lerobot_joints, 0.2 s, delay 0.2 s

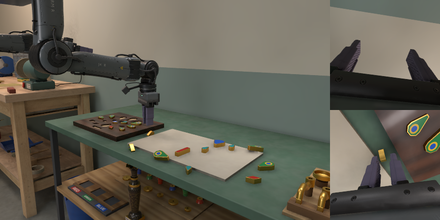R joints -9 -1 3 97 4 -87 14, 377 -266 59, 0 0 -100, 35 94 0, 23. L joints -40 -6 6 135 -10 -15 -3, 413 246 339, 98 -3 -17, 4 100 4, 94. Torso joints 612. Base. Camera -305 -985 323, 72 66 -21, 68 -74 1
{"right_j1.pos": -9.1, "right_j2.pos": -0.6, "right_j3.pos": 2.7, "right_j4.pos": 96.5, "right_j5.pos": 3.7, "right_j6.pos": -87.2, "right_j7.pos": 14.3, "right_grip.pos": 24, "left_j1.pos": -39.6, "left_j2.pos": -6.0, "left_j3.pos": 5.6, "left_j4.pos": 135.1, "left_j5.pos": -9.8, "left_j6.pos": -15.1, "left_j7.pos": -2.6, "left_grip.pos": 100, "t1.pos": 611.9, "forward.pos": 0.0, "left.pos": 0.0, "turn_left.pos": 0.0}

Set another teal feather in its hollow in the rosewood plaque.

{"right_j1.pos": -8.4, "right_j2.pos": -0.8, "right_j3.pos": 4.9, "right_j4.pos": 95.4, "right_j5.pos": 0.2, "right_j6.pos": -86.9, "right_j7.pos": 9.5, "right_grip.pos": 24, "left_j1.pos": -39.6, "left_j2.pos": -6.0, "left_j3.pos": 5.6, "left_j4.pos": 135.1, "left_j5.pos": -9.8, "left_j6.pos": -15.1, "left_j7.pos": -2.6, "left_grip.pos": 100, "t1.pos": 611.9, "forward.pos": 0.1, "left.pos": 0.0, "turn_left.pos": 0.0}
